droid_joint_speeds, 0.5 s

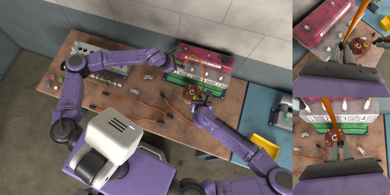R joints 99 63 62 131 21 62 55, 501 -167 219, 65 19 -74, 30 -96 2, 17. L joints 86 31 87 90 71 50 -9, 607 -15 262, 37 -56 -74, -83 -56 0, 17. Torso joints 832. Base. Camera 102 -110 1206, 28 19 -94, 43 -90 -5

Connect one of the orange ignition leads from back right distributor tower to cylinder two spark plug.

[0.00, -0.01, 0.00, -0.02, 0.00, 0.00, 0.03, 1.00, -0.01, -0.02, 0.01, -0.04, 0.02, -0.01, -0.01, 1.00, 0.000, 0.000, 0.000, 0.000]
